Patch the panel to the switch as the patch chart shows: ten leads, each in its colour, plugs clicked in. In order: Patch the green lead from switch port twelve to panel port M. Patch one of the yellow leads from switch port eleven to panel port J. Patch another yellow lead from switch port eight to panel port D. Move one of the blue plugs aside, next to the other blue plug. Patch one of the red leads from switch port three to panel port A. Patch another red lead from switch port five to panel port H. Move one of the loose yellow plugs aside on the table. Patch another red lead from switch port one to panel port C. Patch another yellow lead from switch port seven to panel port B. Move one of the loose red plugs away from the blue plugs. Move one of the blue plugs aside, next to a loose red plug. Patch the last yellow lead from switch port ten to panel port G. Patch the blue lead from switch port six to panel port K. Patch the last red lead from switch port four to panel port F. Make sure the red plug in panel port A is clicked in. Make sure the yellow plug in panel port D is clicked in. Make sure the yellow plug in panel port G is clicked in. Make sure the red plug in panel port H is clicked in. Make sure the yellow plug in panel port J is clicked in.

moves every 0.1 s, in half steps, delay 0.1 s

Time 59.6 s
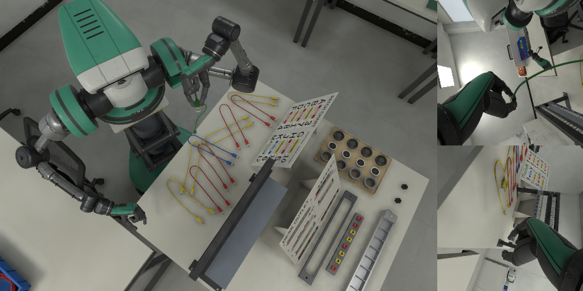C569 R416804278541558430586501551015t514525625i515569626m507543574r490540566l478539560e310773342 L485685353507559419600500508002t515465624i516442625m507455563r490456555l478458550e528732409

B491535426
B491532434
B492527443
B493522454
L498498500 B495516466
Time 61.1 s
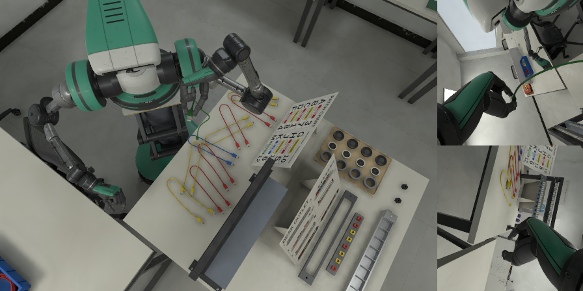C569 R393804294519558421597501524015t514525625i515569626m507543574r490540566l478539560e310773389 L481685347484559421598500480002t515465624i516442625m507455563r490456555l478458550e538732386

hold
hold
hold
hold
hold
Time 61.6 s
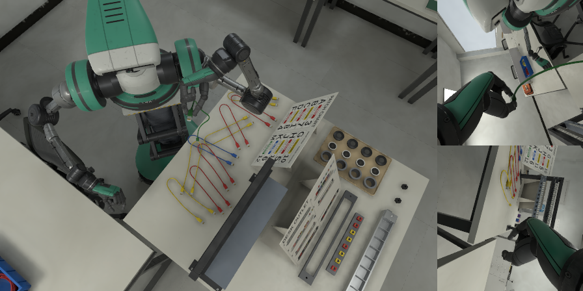C569 R393804294519558421597501524015t514525625i515569626m507543574r490540566l478539560e310773389 L481685347484559421598500480002t515465624i516442625m507455563r490456555l478458550e538732386

hold
hold
L500500498
L499500494500498500500
L498500488500494500500
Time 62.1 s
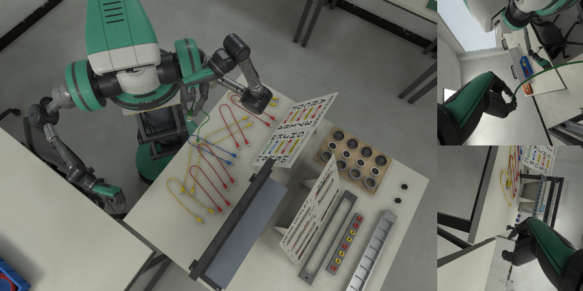C569 R393804294519558421597501524015t514525625i515569626m507543574r490540566l478539560e310773389 L481685346484559421598500480002t515465624i516442625m507455563r490456555l478458550e538732386

L497500483500490500500
L498500477500488500500
L497502471500484500500
L496502461500482500500
L495504455500478500500
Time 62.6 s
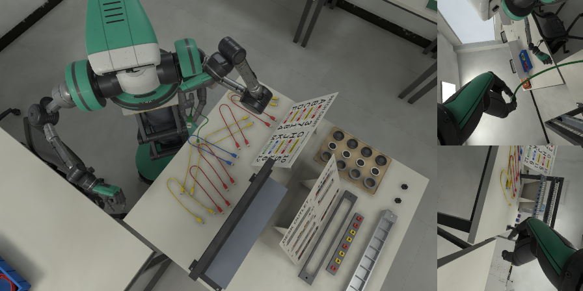C569 R393804294519558421597501524015t514525625i515569626m507543574r490540566l478539560e310773389 L480685341492559420600500490002t515465624i516442625m507455563r490456555l478458550e537731385

L494502448498476500500
L493504444498472500500t502485495i503516494
L494504438498468502500t502482493i504519492l501500501
L493504432500466502500t502479492i504522490
L491504430500466500500t503476490i503525488
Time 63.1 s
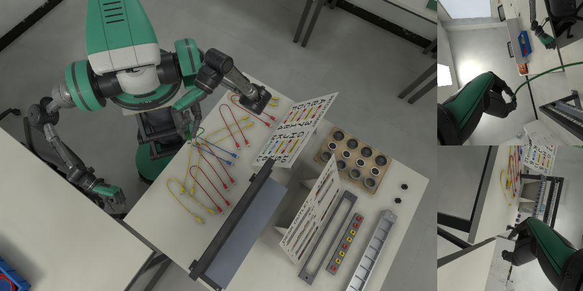C569 R393804294519558421597501524015t514525625i515569626m507543574r490540566l478539560e310773389 L480687327511559420599500514001t515465623i519442625m507455563r490456555l478458551e536728383

L492504428498466500500t504474489i502527487
L492504428498466500500t506472488i505528486
L494504428498466502500
L492504428498466502500
L492506428500466500500
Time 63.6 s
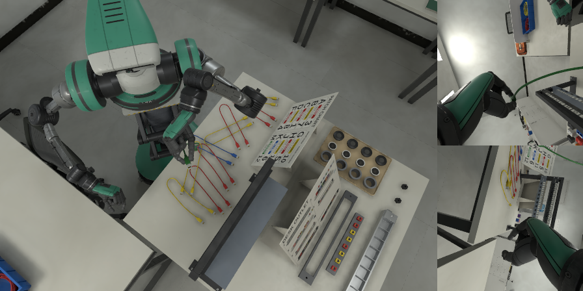C569 R393804294519558421597501524015t514525625i515569626m507543574r490540566l478539560e310773389 L479688309534559427591500542001t514465624i516443625m507455563r490456556l478458551e530723377

L492504428500466500500
L492504428498466500500
L492504426498466500500
L494504428498466500500
L493504430498466500500
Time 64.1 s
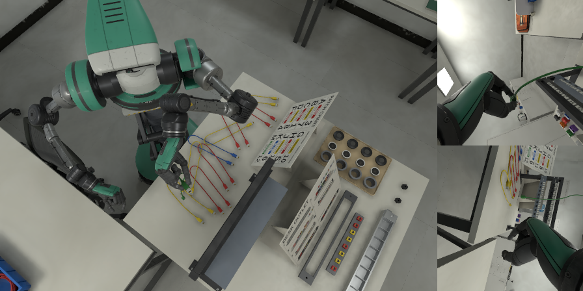C569 R393804294519558421597501524015t514525625i515569626m507543574r490540566l478539560e310773389 L478690291554559440575499567001t514465624i516443625m507455563r490456556l478458551e521717370

L493504434498470500500
L494504440498474500500
L494504448500476500500
L495502457500480500500
L496502463498482500500
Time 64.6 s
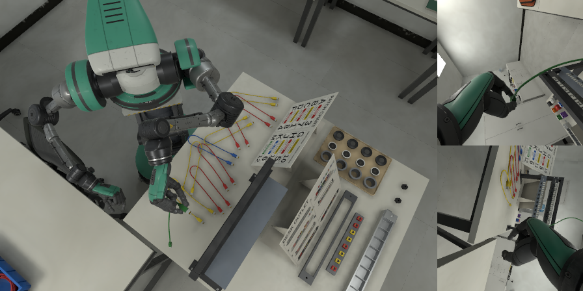C569 R393804294519558421597501524015t514525625i515569626m507543574r490540566l478539560e310773389 L477691276567559455556499583001t514465624i516443625m507455563r490456556l478458551e508712363

L497502469498486500500t506471487i505527487
L498502475500490500500
L499500484500492500500t506474489i504524489
L500502490t505483494i502517493l500500499
L499506496t505488496i501512495
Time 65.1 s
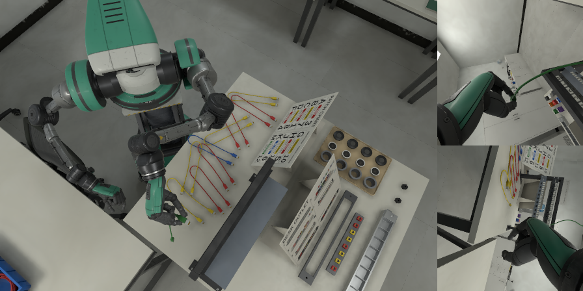C569 R393804294519558421597501524015t514525625i515569626m507543574r490540566l478539560e310773389 L476691270572559462547499588001t515465624i517442625m507455563r490456556l478458551e500709361

L500514500t504488496
L500530500t502488496i502512496
L502546500l500500501
L500558500
L500562500e526532502
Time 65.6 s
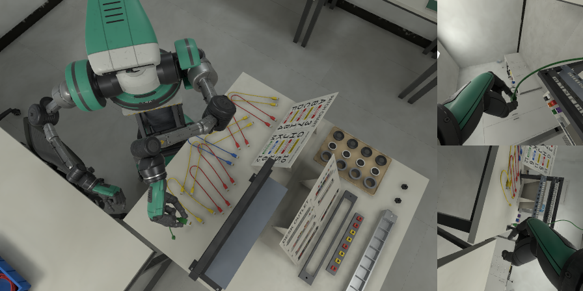C569 R393804294519558421597501524015t514525625i515569626m507543574r490540566l478539560e310773389 L476698270572558462547500588002t518465624i516441625m507455563r490456555l478458551e502712360

L500556500
L502546500t499488496i502513495
L500532502
L500526502
L500522500
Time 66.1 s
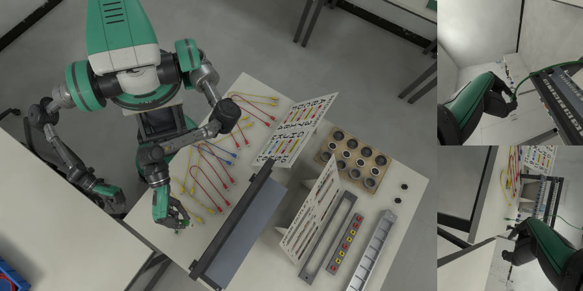C569 R393804294519558421597501524015t514525625i515569626m507543574r490540566l478539560e310773389 L476710270572558462547500588002t517465624i516441625m507455563r490456555l478458551e507719360

L500522500
L500522500
L500522500
L497526504
L495526507
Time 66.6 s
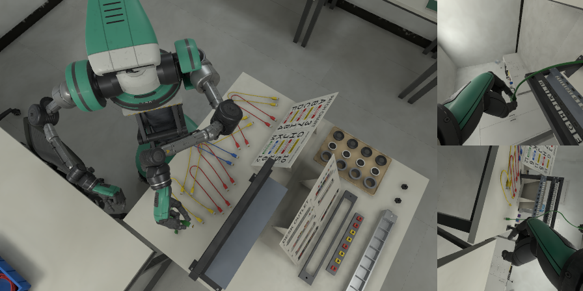C569 R393804294519558421597501524015t514525625i515569626m507543574r490540566l478539560e310773389 L476716270572559462547499588002t516465624i516441625m507455563r490456555l478458551e508723361

L495518505
hold
hold
hold
hold
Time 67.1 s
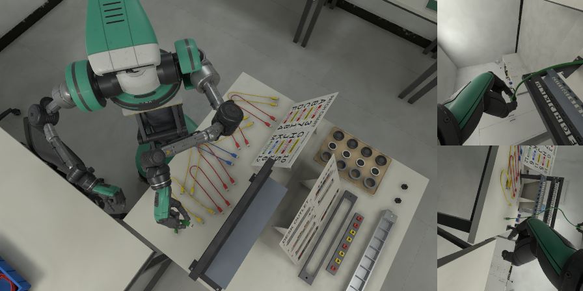C569 R393804294519558421597501524015t514525625i515569626m507543574r490540566l478539560e310773389 L476719271572559462547499588002t516465624i516441625m507455563r490456555l478458551e509725361

L489524516
L474550532
L462576548t500486496i502515495
L454582555t500483494i503518493
L452588559500498500500t501480493i504520492e507540505
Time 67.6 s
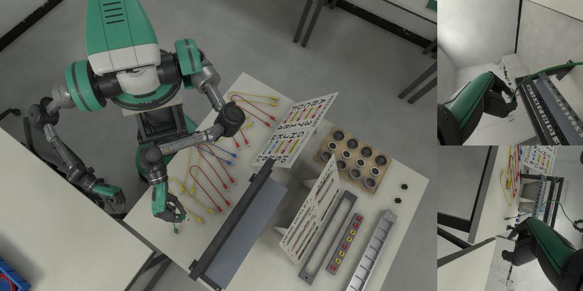C569 R393804294519558421597501524015t514525625i515569626m507543574r490540566l478539560e310773389 L470730277571559462547500588002t516465624i516442625m507455563r490456555l478458551e511730362

L452590557t502477491i504523490e503538505
L462594546t503474489i504526488
L472602534t505472487i502528485
L491608519t507473487
L503612507t509473488
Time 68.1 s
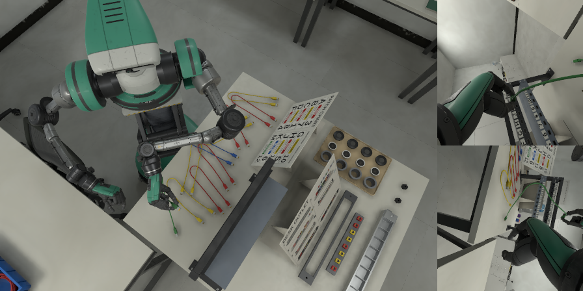C569 R393804294519558421597501524015t514525625i515569626m507543574r490540566l478539560e310773389 L461754289572558462547500588000t511464623i517442625m507455563r490456555l478458551e513741363

L513614496i504527486e515546521
L513616492t509479492i503520491l501500500e513544520
L515618492t507487496i501512496l501500499e511544522
L515618492i500511496e507546521
L516616488t505487496e501542520
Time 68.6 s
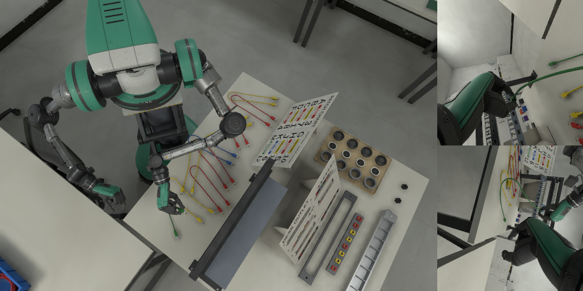C569 R393804294519558421597501524015t514525625i515569626m507543574r490540566l478539560e310773389 L464783288572558463546499589002t516465624i517442625m507455563r490456555l478458550e515753368

L517616485t503484494i502515494e495542517
L515614480500500502500t502481493i503518493l500500501e490538513
R502498498 L514606476502502502500t502478491i504521491
R511490496500498500500 L514578474503504507500t502476490i505524489
R522482491500494500500 L514542476506508511500t502473488i505526487
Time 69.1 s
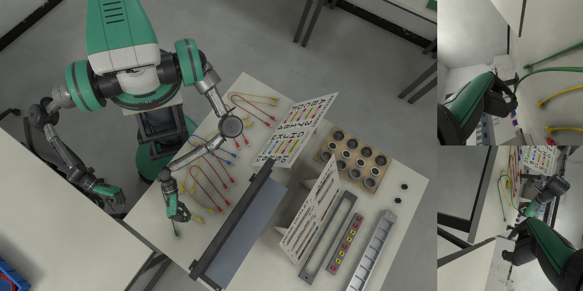C569 R394803293519558421597501524015t514525625i515569626m507543574r490540566l478539560e310773389 L468811284571559463547499588001t518465624i517442625m507455563r490456555l478458551e513763371

R537468484498492500500 L515492482511510518500t502472487i505528486
R550458478498488500500 L516452488514514525500
R559450475498486500500 L515422492517518529500t502475489i505525488
R563450474498486498500 L517416495517520529500t502472487i506528486e550446516
R563454472498486498500 L523426498516522525500
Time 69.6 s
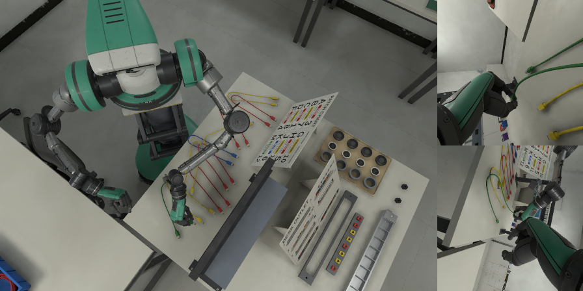C569 R405795288526558423594501533015t514525625i515569626m507543575r490540566l478539560e313774378 L471805280555575464556498583001t518464624i516442625m507455563r490456556l478458551e520760374

R563458472498484500500 L531448499513526518500
R561466472500484500500 L540480503509532510500
R561470472500484500500 L550500502501538504500
R562476470502486500500 L556520503498540500500
R562480470500486500500 L558528504494540497500
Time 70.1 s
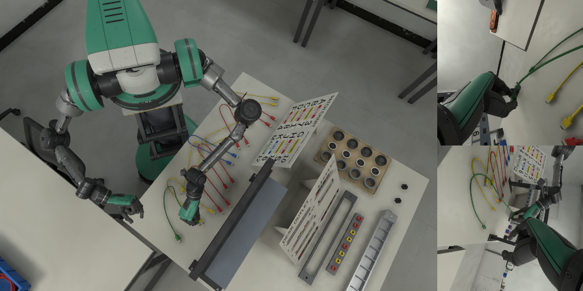C569 R421786281536557426589501545015t514525625i515569626m507543575r490540566l478539560e325777363 L479797280537583457576500565001t517464624i516442625m507455563r490456556l478458551e531751381

R564488470500484500500 L552536507489534494500
R568498471502484500500 L544546505483528491500
R572512467504484501500 L531558507478520486500t501476489i505525488
R575524466504484501500 L525564506470512483500t499484494i503518493
R576532470502484502500 L514570511468506485500t499487496i503514495
